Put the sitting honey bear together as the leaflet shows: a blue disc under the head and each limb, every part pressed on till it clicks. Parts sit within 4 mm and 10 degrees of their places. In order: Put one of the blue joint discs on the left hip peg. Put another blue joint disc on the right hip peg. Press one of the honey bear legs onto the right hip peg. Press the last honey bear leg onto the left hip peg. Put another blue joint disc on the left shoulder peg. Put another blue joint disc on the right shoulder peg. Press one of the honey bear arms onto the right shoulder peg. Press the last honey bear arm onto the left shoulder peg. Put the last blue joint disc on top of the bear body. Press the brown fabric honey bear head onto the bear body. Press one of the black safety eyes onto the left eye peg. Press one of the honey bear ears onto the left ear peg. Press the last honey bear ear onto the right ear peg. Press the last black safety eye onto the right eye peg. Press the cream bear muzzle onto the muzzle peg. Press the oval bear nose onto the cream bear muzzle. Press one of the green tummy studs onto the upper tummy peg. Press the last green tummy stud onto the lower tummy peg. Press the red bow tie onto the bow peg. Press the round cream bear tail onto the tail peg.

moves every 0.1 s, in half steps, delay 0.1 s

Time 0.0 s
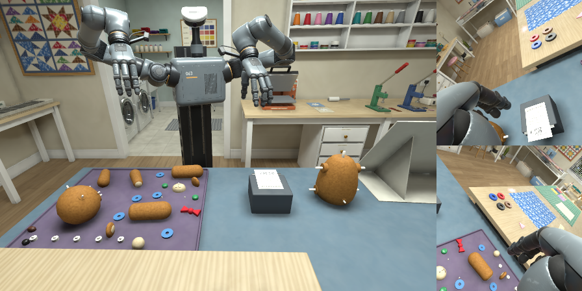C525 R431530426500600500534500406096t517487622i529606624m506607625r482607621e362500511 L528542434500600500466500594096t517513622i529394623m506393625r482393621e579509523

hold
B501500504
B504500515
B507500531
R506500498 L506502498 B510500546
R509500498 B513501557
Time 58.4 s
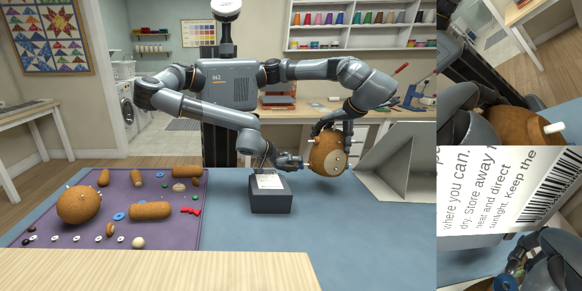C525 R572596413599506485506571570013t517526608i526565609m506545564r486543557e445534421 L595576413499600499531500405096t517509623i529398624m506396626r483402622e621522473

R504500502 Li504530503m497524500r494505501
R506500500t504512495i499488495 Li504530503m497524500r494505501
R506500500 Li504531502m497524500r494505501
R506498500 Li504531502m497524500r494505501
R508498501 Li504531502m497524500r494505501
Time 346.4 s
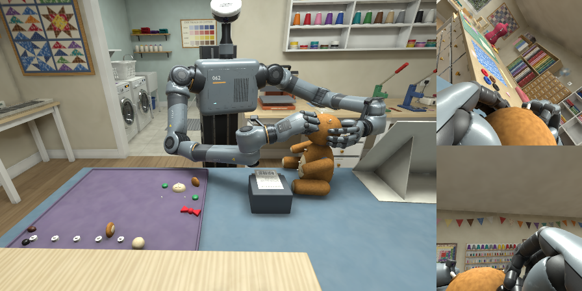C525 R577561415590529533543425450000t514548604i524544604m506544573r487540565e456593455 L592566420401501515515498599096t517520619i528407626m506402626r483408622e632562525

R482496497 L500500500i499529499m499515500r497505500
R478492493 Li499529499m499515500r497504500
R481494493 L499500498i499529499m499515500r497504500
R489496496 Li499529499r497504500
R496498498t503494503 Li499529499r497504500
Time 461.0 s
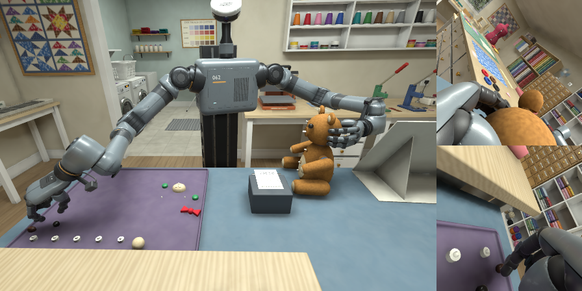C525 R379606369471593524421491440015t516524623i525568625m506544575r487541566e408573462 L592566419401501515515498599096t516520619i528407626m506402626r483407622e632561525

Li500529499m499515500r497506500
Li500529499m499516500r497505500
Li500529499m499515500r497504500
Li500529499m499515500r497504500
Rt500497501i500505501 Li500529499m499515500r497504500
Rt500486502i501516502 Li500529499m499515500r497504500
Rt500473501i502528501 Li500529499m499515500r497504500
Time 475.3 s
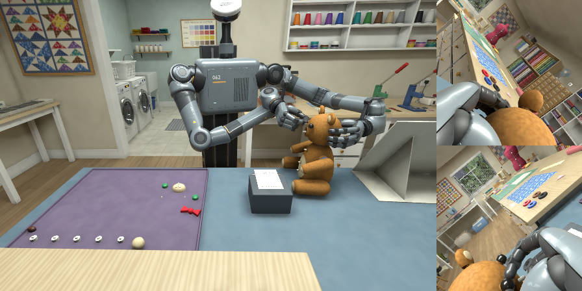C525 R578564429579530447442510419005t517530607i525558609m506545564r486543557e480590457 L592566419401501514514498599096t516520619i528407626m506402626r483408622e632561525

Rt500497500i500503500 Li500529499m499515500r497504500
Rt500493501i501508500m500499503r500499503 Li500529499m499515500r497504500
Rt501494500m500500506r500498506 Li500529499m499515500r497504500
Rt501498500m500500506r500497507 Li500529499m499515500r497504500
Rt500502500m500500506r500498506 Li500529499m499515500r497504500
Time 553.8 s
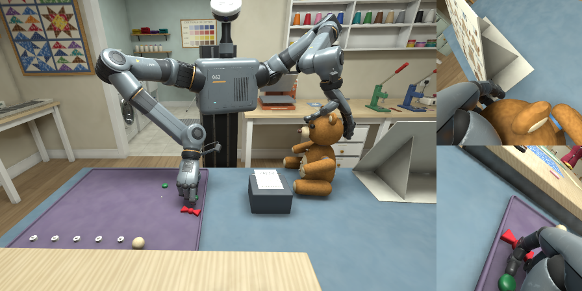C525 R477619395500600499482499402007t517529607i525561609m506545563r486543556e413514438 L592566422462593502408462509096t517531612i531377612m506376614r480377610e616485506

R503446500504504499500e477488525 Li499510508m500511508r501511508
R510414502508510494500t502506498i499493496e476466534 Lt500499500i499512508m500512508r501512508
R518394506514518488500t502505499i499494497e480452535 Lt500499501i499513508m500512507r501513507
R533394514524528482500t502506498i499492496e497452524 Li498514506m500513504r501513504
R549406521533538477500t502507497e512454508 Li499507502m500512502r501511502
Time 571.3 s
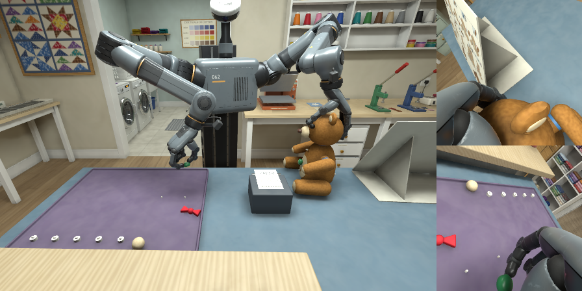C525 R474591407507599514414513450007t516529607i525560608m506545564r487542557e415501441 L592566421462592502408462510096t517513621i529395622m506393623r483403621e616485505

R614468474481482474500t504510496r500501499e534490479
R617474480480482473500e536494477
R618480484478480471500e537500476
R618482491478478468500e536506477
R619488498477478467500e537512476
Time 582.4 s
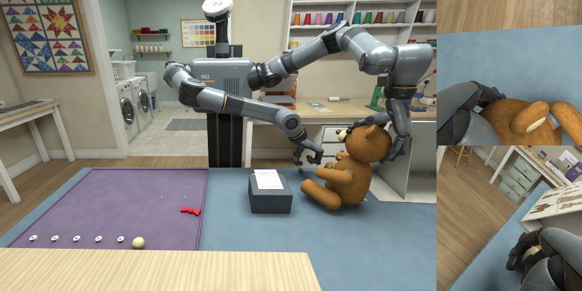C525 R586609434500600500600500506019t517522607i526571609m506544575r487540567e477538444 L608565390463582544445442561096t518513621i529394622m506392623r483403621e613494473

hold
hold
R500502500
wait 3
Ri500501500
Rt500497505i500506507
Rt499486513i501517514
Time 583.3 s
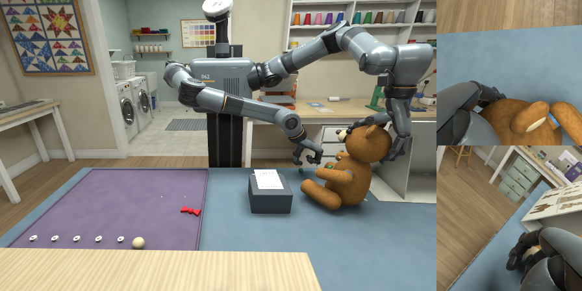C525 R586609434500600500600500506019t517522608i526571610m506544575r487540567e477538444 L608565390462582544445442561096t518513621i529394622m506392623r483403621e613494473

Rt500474515i502528514
Rt500470509i502526507
hold
Ri501505499
Rt500497499
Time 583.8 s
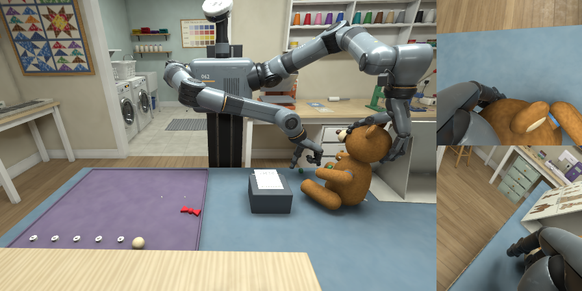C525 R586609434500600500600500506068t517489623i529603625m506544575r487540567e477538444 L608565390462582544445442561096t518513621i529394622m506392623r483403621e613494473

hold
hold
R497492497506514498500t500507502i499495501
R495482497513530491500t500513502i499489501
R489482496520544486500t500517501i498485501
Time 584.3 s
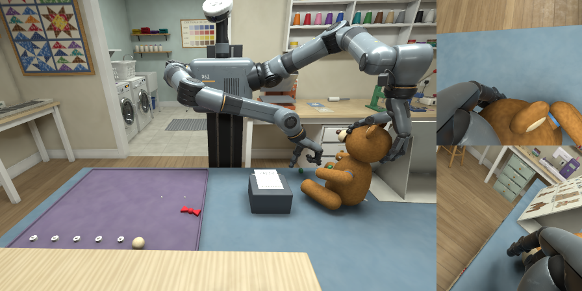C525 R586607434502600503600498498065t517491623i529601625m506544575r487540567e476538444 L608565390462582544445442561096t518513621i529394622m506392623r483403621e613494473

R482488497524554482500i499488500 L501512502
R479492497527558480500t500509500i499489500
R479496497527560480500t500511500i499489500
R480500498527560480500t500514500i499489500
R480504498527560480500t500501500i500499500 Lt500453501i497540503r501508501
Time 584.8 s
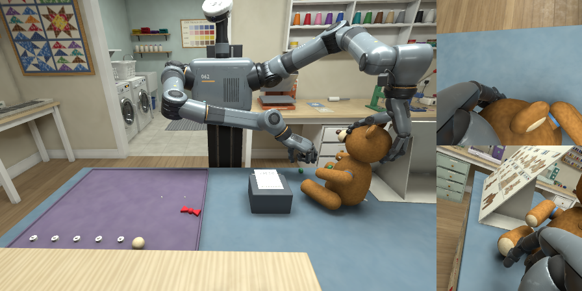C525 R581604434526595518584488447035t517511624i527581625m506544575r487540567e460548442 L608565390462582544445442561096t518513621i529394622m506392623r483403621e613494473

R480506498527560480500t501504499i500496499m500500499r500500499
R479510500526560481500t500497500i500497500m500501500r500501500
R480514501526560481500t500502500i500495500m500500501
R484518500524558479500t500504500i500496500m500500501r500500501
R489522499520548486500
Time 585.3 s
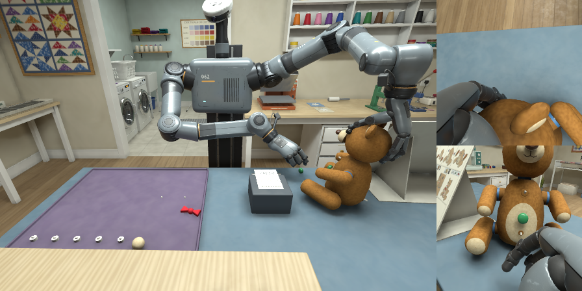C525 R576605434554582518539494408028t517515624i526575625m506544575r487541566e451575455 L608565390462582544445442561096t517513621i529395622m506393623r483403621e613494473

R493522501513532491500t500503500i500497500m500500499e504538539
R497516500508518494500t500509499i499490498m500500497r500500498e501518520
Rt500501500i500499500m500500499r500500499e501506507
Ri500503500m500500501
Rr500500501
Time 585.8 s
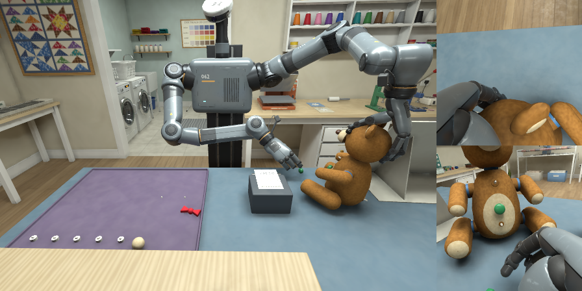C525 R575608434563576512519500402018t517522623i526569624m506544574r487540566e451585464 L608565390463582544445442561096t517514621i529395622m506393623r483403621e613494473

Lt502452500m500526500r501507500
R504504499
R513516500
R523530499501498502500
R527536501
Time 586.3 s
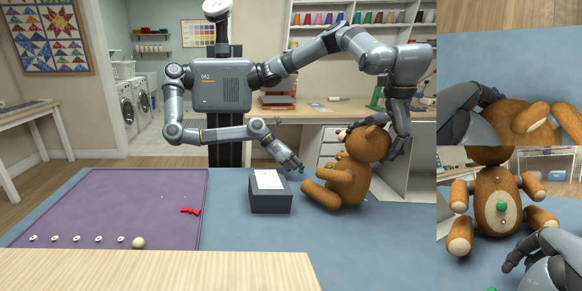C525 R577610434563577512519500402022t517520623i526573625m506544575r487540567e452585465 L608565390463582544445442561096t518512621i529394622m506392623r483403621e613494473

R525532502
R520524502
R513516500
R506512500t499500500
hold
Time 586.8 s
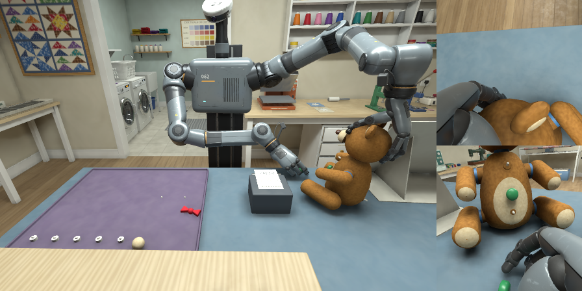C525 R582616435563577513520500402022t518520623i526573625m506544575r487540567e458586467 L608565390463582544445443561096t518512621i529394622m506392623r483403621e613494473

Rt498499500
Rt497499500 Lt500454500r501509501
R504510499t498501500i500498500 L504512502
R503506497t498503500i500496500
R502504499
Rt499503500i500496500 L504512502
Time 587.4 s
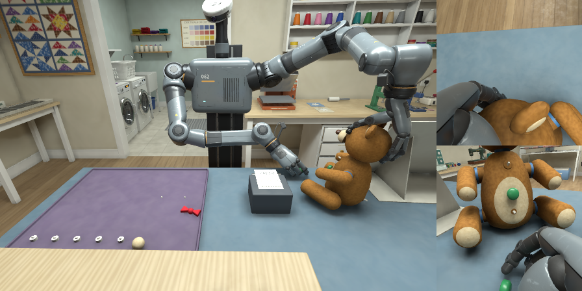C525 R582616435563577513520501402019t518521623i526571625m506544575r487540567e458586467 L608565390463582544445443561096t518512621i529394622m506393623r483403621e614494474

R500504497t499504500i500497500
R499504496i499497500
Rt499504500i500497500 Lr501507501
Rt499504500i500497500
Rt499504500i500497500 L501512502
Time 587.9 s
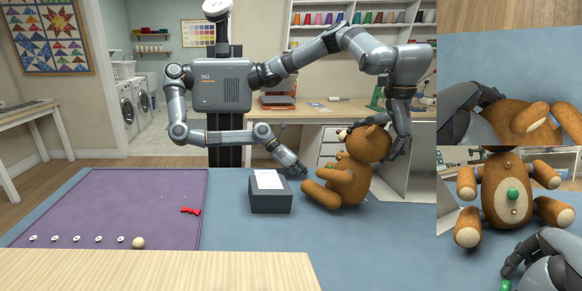C525 R582616435563577513520501402014t518525624i525566625m506544575r487540567e458586467 L608565390463582544445443561096t518512621i529394622m506393623r483403621e614494474

Rt499504500i500496500
Rt499504500
Rt499505500i500496500
Rt499503499i500498499
Rt500509498i500493498m500500498r500500498
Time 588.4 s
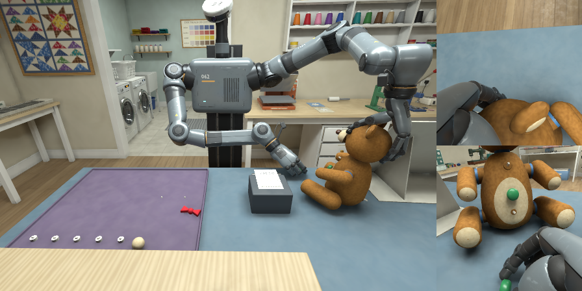C525 R582615435563577513520501402009t518527624i525562625m506544575r487540567e458586467 L608565390463582544445443561096t518512621i529394622m506393623r483403621e614494474

Rt500515495i499488495m500500497r500500497
Rt500516495i499487495
Rt500512496i499490496m500500497r500500497
R503502497500498500500i500496499m500500497r500500497
Rt500492503i501509504m500500503r500500503
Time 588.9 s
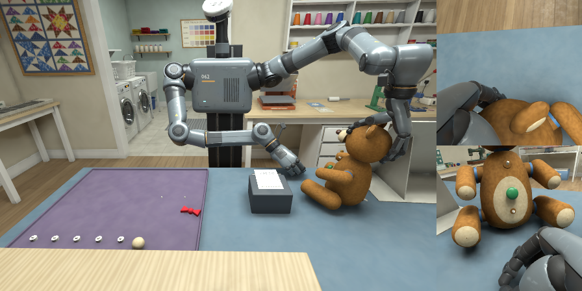C525 R582616435563577513520501402000t517540620i524551621m506544571r487540563e458586467 L608565390463582544445443561096t518512621i529394622m506393623r483403621e614494474

Rt500495503i501506504
Rt499497503i500504503
Rt499500502i500498501
Rt499502501i500495500
R502502499t499504500i499495500 L503498497500500500500t499454500i497540502
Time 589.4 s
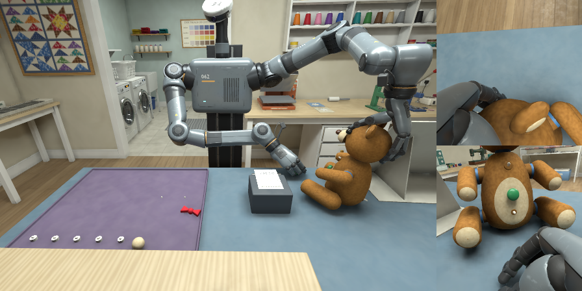C525 R582616435563577513520500402000t518538623i524557625m506544575r487540566e458586467 L608565390463582544445443561096t518512621i529394622m506393623r483403621e614494474

Rt499505500i499495500
Rt500506498i500494498m500500499
Rt501512496i499487495m500500497r500500497
Rt501517493i498483492
Rt500511497i499489496m500500497r500500497
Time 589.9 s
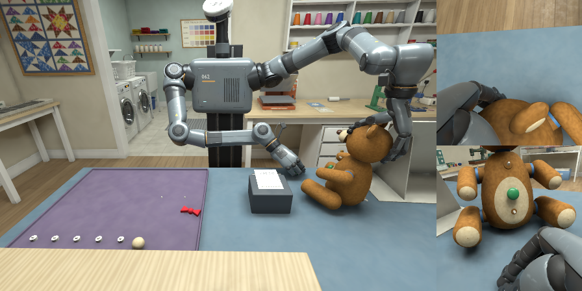C525 R582615435563577514521501402000t517541623i524551625m506544573r487540565e458586467 L609565390463582544445443561096t517512621i529394622m506392623r483402621e614494474

Rt500503499i500497499m500500497r500500497
Rm500500497r500500497
Ri500497499m500500497
Rr500501499
Rt500506497i499493497m500500499
Rt501512495i499487494r500501499
Rt500509496i499491496m500500497r500501497
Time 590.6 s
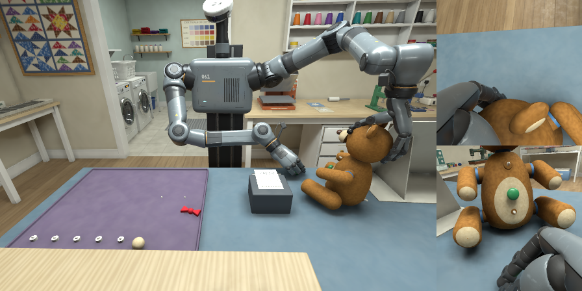C525 R582615435563577514520501402000t517541623i524551625m506544568r487541560e458586467 L609565390463582544445443561096t517512621i529394622m506392623r483402621e614494474

Rt500502499i500499499
Rm500500498r500500499
Rt500501499m500500501r500500501
Rt500502499m500500503r500499502
Rt500508497i499491497
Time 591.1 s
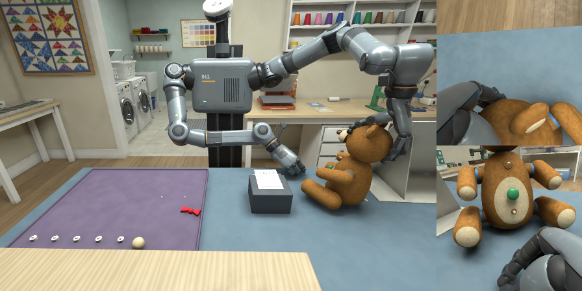C525 R582616435563577514520501402000t516541622i524552624m506544566r487542559e458586467 L609565390463582544445443561096t517513621i529394622m506392623r483402621e614494474

Rt501513495i499486494m500501500 Lt501454501i496541503r501507500
Rm500500498r500501498
R499496498t501511495i499490495r500501498
R499478498t500496500i500504501m500499501r500500501
R502458499497494503500t500474502i502526503m500500506r500499505
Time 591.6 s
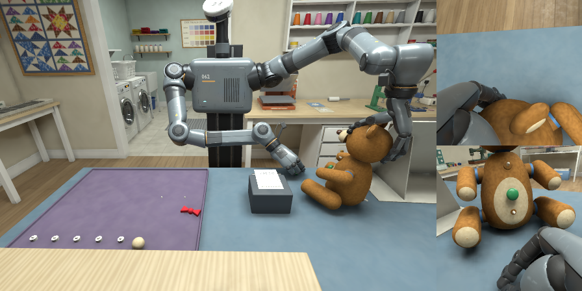C525 R582615435562577513520501402000t515543621i524550624m506544566r487542558e458586467 L609565390463582543445443561096t517513621i529394622m506392623r483402621e614494474

R502452499492484512500t500463501i504537502m500499508r500499505
R499456498487476522500t501469500m500501506r500500506
R499464498482472526500t501484500i502515499m500500504r500499504 Lt502454501r501508501
R499470498481468527500t501495500i500503499e510440450 L500500500
R497474497482466528500m500500501e512436453
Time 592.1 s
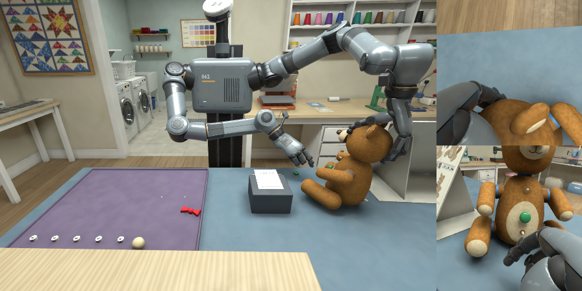C525 R581604435546587515539495408042t516507623i527587626m506544575r487540566e459577458 L608565390463582544445443561096t517513621i529394622m506392623r483403621e614494474

R497480497482468528500t501501500i500499499e515438461
R499486498482468528500
R498492501482466528500
R498496501482466528500i500499500
R499500498482470528500
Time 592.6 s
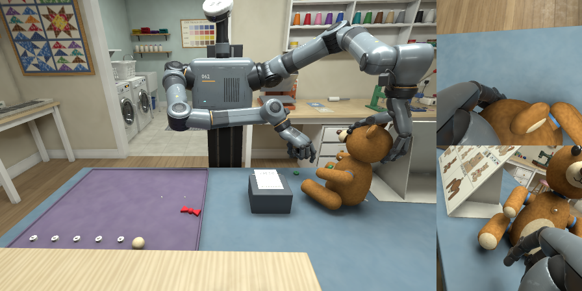C525 R579601434517598509568495426041t516507623i527585625m506544575r487540566e463561447 L609565390463582544445443561096t518513621i529394622m506392623r483403621e614494474

R499500498485474523500t500501501e521444482
R499500498489480518500e514442483
Rt500501500
R500498500498498501500
hold
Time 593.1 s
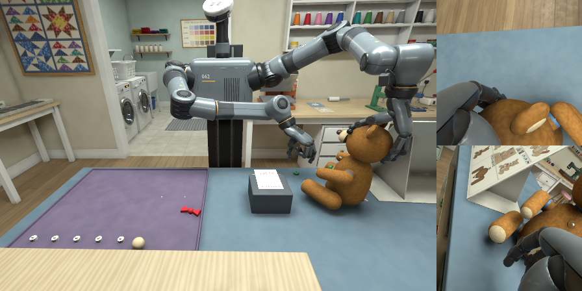C525 R579601434500600500580500440039t517509624i527584625m506544575r487540566e468549444 L609565390463582544445443561096t518513621i529394622m506392623r483403621e614494474

hold
R500500500
hold
R498500501
R497500503
R498500501
hold
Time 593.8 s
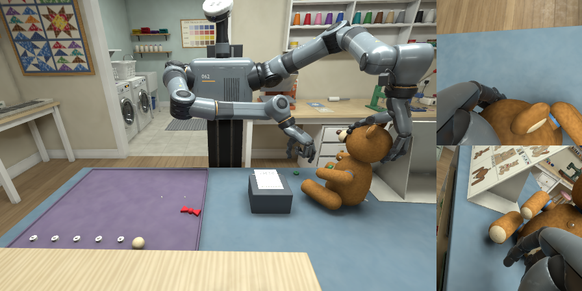C525 R578600434500600500580500440039t517509623i527584625m506544575r487540566e467549443 L608565390463582544445443561096t518513621i529394622m506392623r483403621e614494474

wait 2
Rt500499500i500502500
Rt500493501i501508501
Rt500486500i501515500
Rt501482499i502517499
Rt500485498i501512498
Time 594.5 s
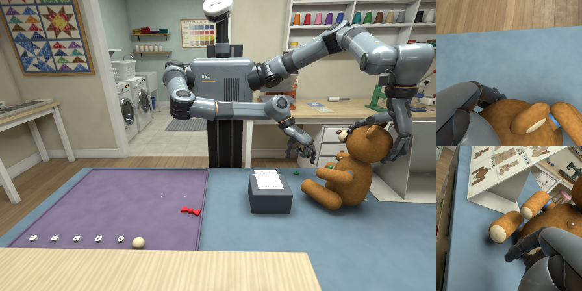C525 R578601434500600500580500440055t517499624i528596626m506544575r487540566e467549443 L609565390463582544445443561096t518513621i529394622m506392623r483403621e614494474

hold
Rt500497499
hold
hold
R499504498502506499500t500501500i500499500
R497508497505512496500t500506502i499494501
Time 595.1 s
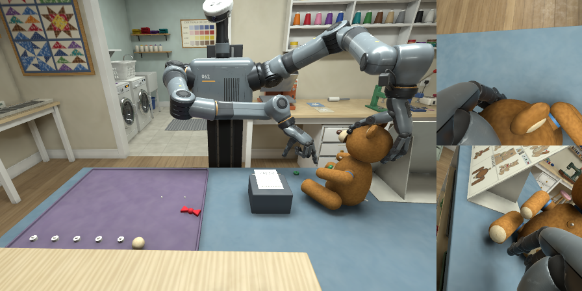C525 R578601434500600500580500440071t517487622i529605624m506544575r487540566e467549443 L609565390463582544445443561096t518513621i529394622m506392623r483403621e614494474

R497512497506516495500t500511502i499489501
R496514495509520495500t500515500i499486498
R493516495510522494500t500513497i499488495
R493516495509522492500t500510492i499488488
R493516495509522492500t500511486i499488486e493516504
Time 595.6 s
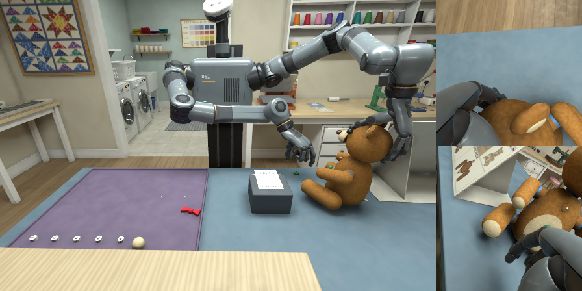C525 R578603433505600505571501429050t517501624i528590624m506544575r487540566e466553445 L609565390463582544445443561096t518513621i529394622m506392623r483403621e614494474

R495516494509524492500t500511487i499489490
R495516494509524492500t500511491i499494495
R493518495509522492500t500503497
R493516495508522494500t500504499i500497500
R493514495508520494500i500497499m500500499
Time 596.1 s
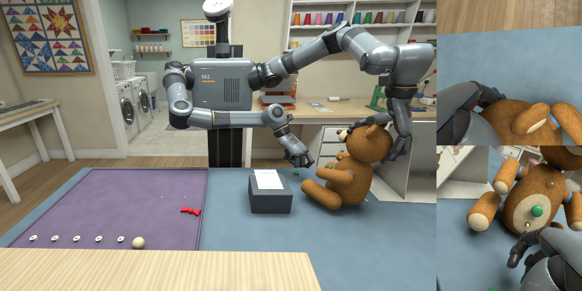C525 R576608432515598513552503414024t517518608i526574609m506544575r487540566e464559447 L609565390463582544445443561096t518513621i529394622m506392623r483403621e614494474

R497512497506516495500t501511498i499490497m500500497r500500498
R497508497505512496500t500501500i500499500m500499500r500500501
R499504498t501507498i500493498m500500499r500500499
Rt500496501i501505502m500500502r500500501
hold
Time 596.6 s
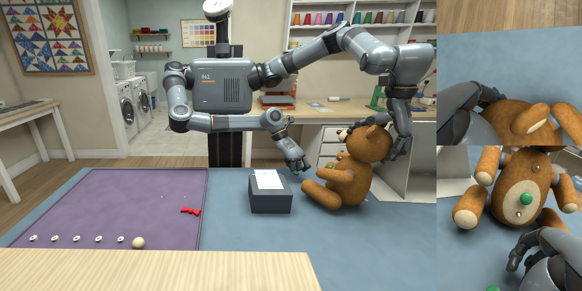C525 R575611431521597515540506409015t518524607i526568608m506543574r487540566e463563449 L609565390463582544445443561096t518513621i529394622m506392623r483403621e614494474

Rm500500501
R501504502
R505522503e507490496
R508540506e513482494
R508538506e513486497
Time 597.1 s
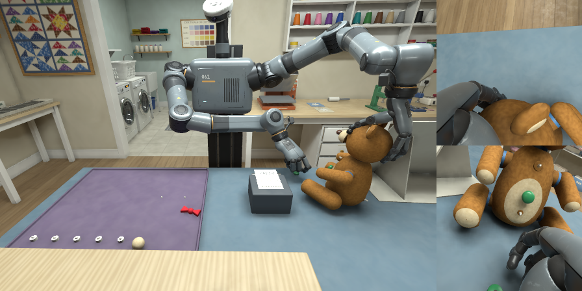C525 R575612432521597515540506409020t518521608i526572609m506544575r487540566e464562448 L609565390463582544445443561096t518513621i529394622m506392623r483403621e614494474

R507528505e512492498
hold
R500504500
hold
hold
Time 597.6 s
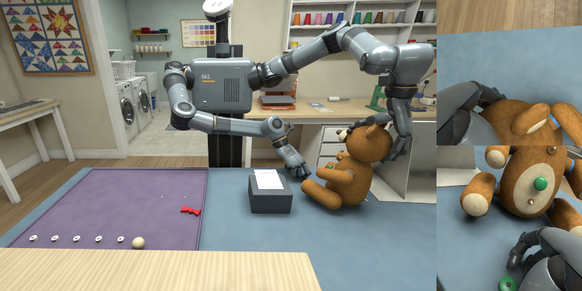C525 R577619433521597515540506409020t518521608i526572609m506544575r487540566e466560448 L608565390463582544445443561096t518513621i529394622m506392623r483403621e614494474

hold
hold
R500502500
hold
hold
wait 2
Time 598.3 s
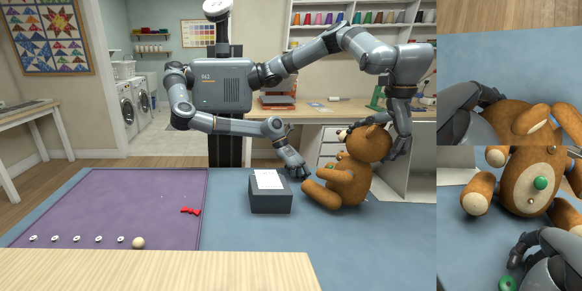C525 R577619433521597515540505409020t518521608i526572609m506544575r487540566e466561448 L608565390463582544445443561096t518513621i529394622m506392623r483403621e614494474

R500502500
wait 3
Ri500499500
hold
R500502500
hold
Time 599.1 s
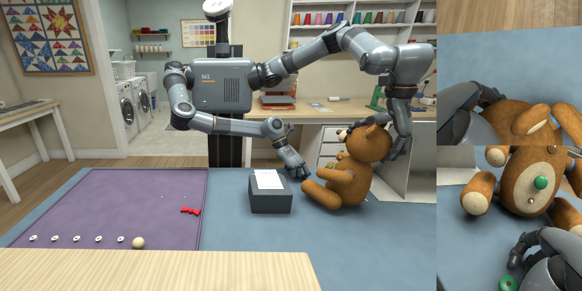C525 R577620433521597515540505409020t518521608i526571609m506544575r487540566e466561448 L608565390463582544445443561096t518513621i529395622m506393623r483403621e614494474

hold
Rt500505500i500495500
hold
Ri500495500
Rt500502500i500496500
Rt500502500i500496500
R500502497i500496500
